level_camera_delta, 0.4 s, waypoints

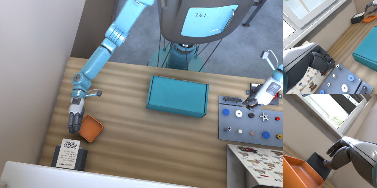R -276 884 152, -6 48 -88, -2 -88 -48, 23, tips 15 28 124, 21 66 125, 4 66 125. L 408 770 237, -19 98 -5, 48 13 87, 0, tips 15 -41 124, 21 -51 125, 4 -49 124. Base. Camera 969, 0 94 33, 100 0 0

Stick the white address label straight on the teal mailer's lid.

R485505484499507500499t500500500i500500500m500500500 L500500500t501497499i500503499m500501500 B500500500
